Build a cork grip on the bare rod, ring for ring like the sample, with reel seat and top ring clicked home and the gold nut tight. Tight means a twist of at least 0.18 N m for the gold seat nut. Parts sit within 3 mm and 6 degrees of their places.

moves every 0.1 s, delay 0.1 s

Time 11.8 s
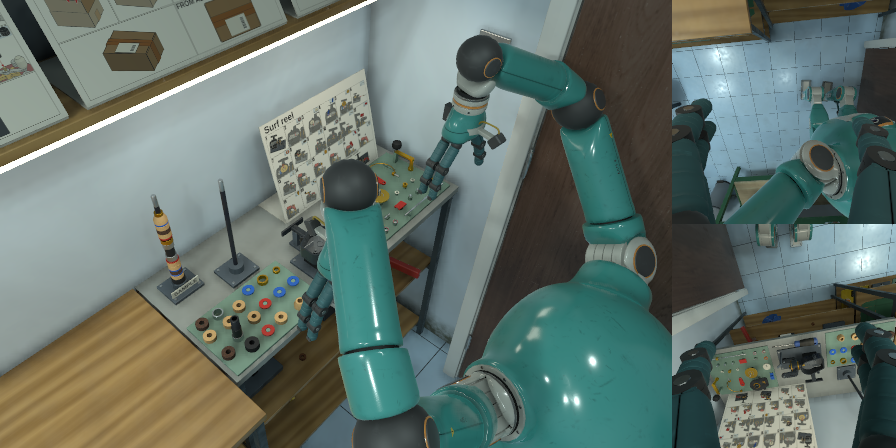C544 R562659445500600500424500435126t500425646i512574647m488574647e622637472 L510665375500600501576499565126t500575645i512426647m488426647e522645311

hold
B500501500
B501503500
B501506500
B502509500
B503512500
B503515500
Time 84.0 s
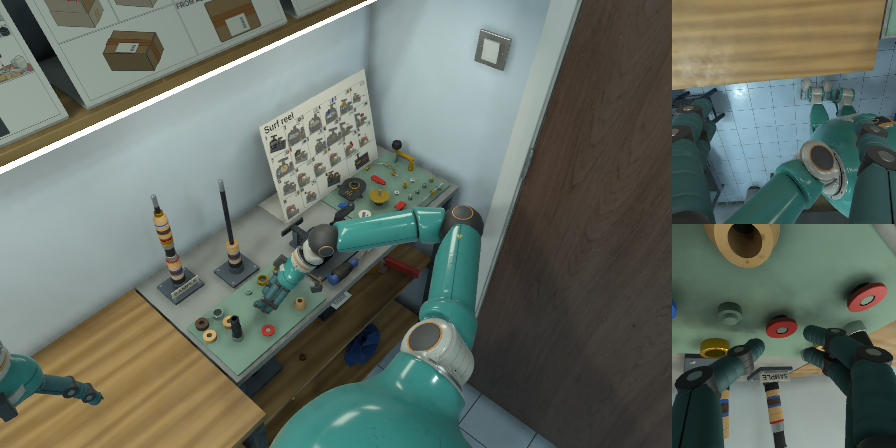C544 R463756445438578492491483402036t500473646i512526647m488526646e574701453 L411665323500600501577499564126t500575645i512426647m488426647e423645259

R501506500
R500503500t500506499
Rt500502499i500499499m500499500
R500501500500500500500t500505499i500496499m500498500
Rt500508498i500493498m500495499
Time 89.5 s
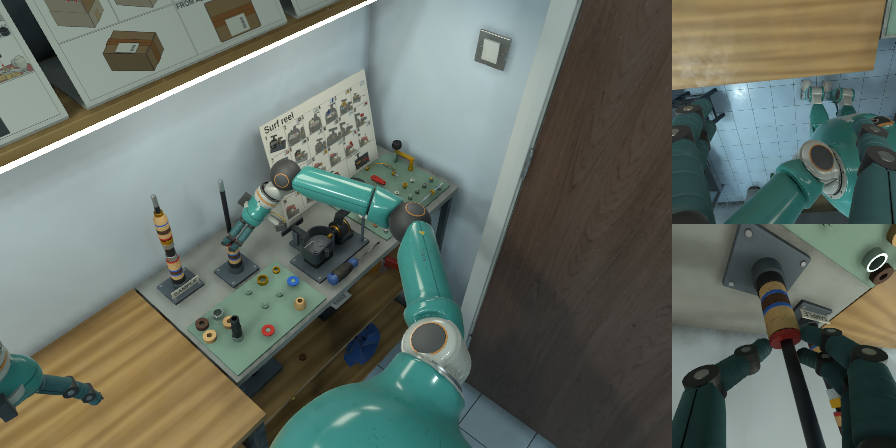C544 R441735475438578489491479403024t500480645i512523647m488519646e547702456 L411665323500600501577499564126t500575645i512426647m488426647e423645259

Rt500496500i500503500m500503500
Rt500496500i500504500m500504500
hold
Rt500497500i500501500m500503500
R504499500m500503500
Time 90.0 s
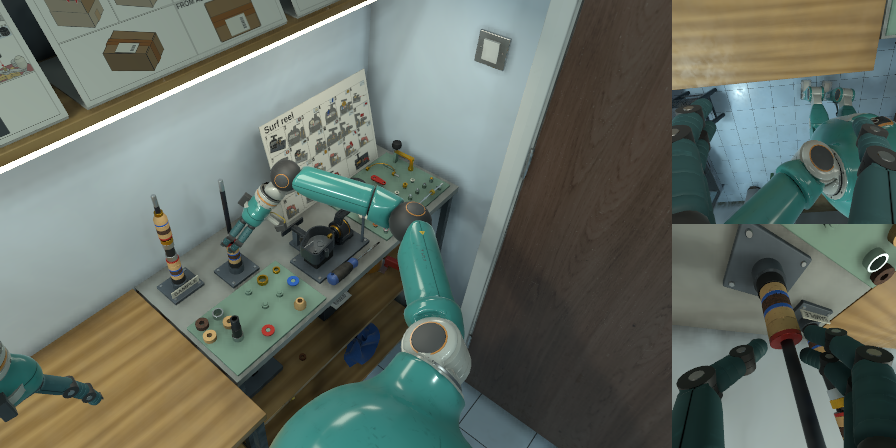C544 R441736475438578489491480403033t500475645i512527647m488523646e547702456 L411665323500600501577499564126t500575645i512426647m488426647e423645259

R510499501t500498500
R518499501
R526498500t500501500i500498499m500501500
R525498492
R515500480500501500500t500505499i500495499m500497500
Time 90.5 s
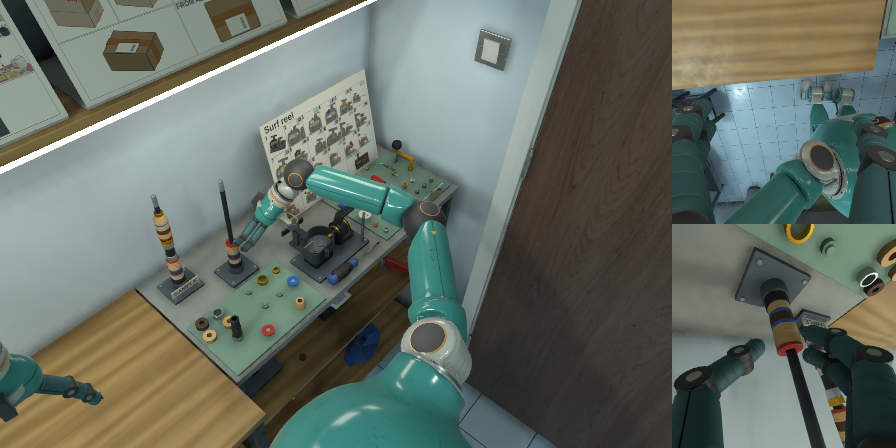C544 R450735475438578490491480403035t500474645i512526647m488525646e554701456 L411665323500600501577499564126t500575645i512426647m488426647e423645259

R505501467500502500500t500501500i500499500m500500501
R498502455500503500500t500504499i500497500m500497500
R495503449500504500500t500501501m500498501e508491498
R495503447500504501500t500502500m500498500
R495503446499504501500t500506499i500495499m500495499
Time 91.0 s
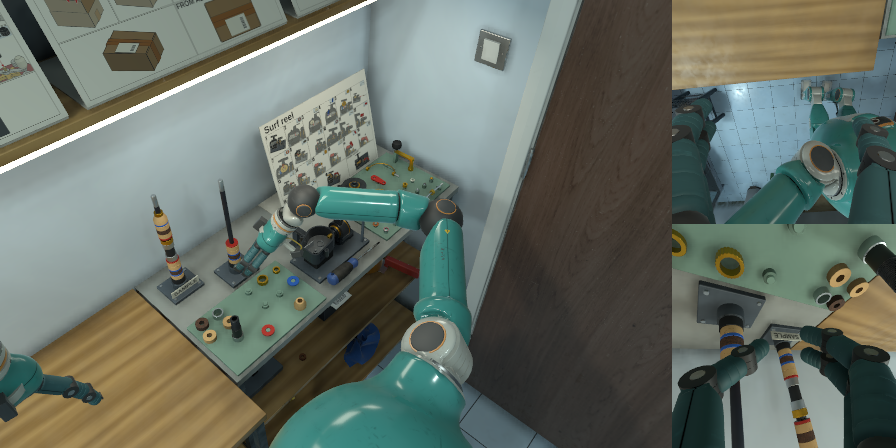C544 R452736453437578494485480403028t500477645i512522646m488523647e563698455 L411665323500600501577499564126t500575645i512426647m488426647e423645259

R495505446499504500500t500499500i500500501m500499500
R495502451500503500500
R496502457500503500500t500497501i500502501
R497502468
R498501479499501501500
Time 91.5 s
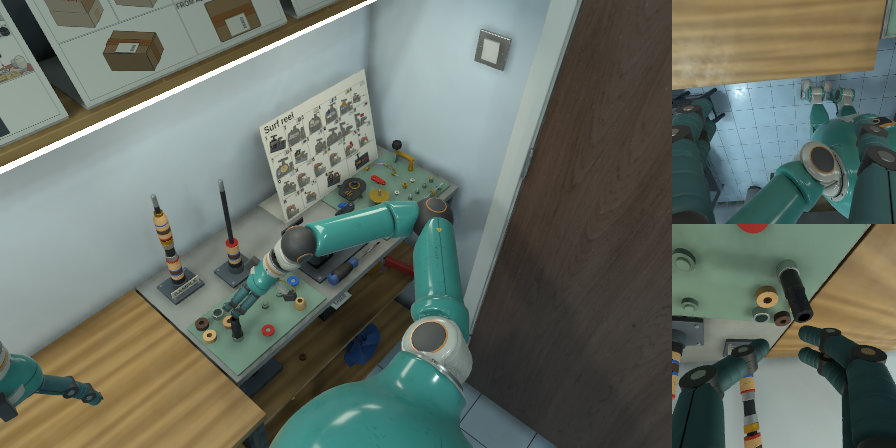C544 R450738426437577497480480404027t500477645i512522647m488521647e558698455 L411665323500600501577499564126t500575645i512426647m488426647e423644259

R499501489
hold
R500500499
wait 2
R499504500
R499510500
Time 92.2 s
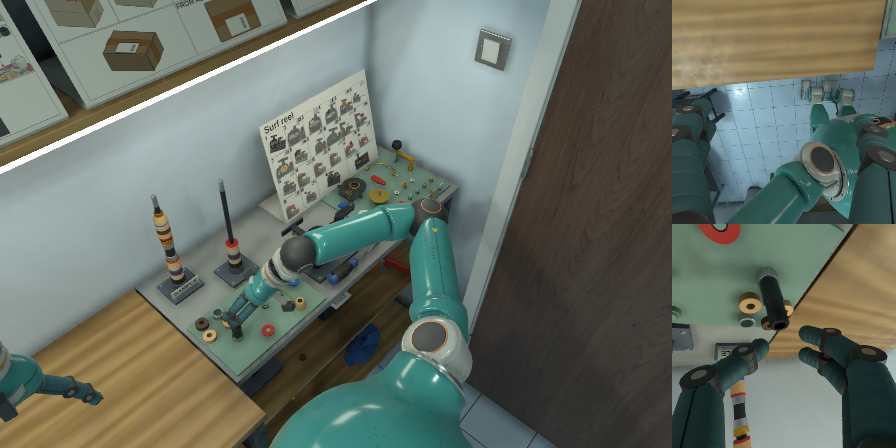C544 R450738422436577497479479404027t500477645i512522647m488521647e555699456 L411665323500600501577499564126t500575645i512426647m488426647e423644259

R499518500
R499525500
R499526500
R500521500t500501500i500498500m500499500
R501514500t500505500i500494500m500495500
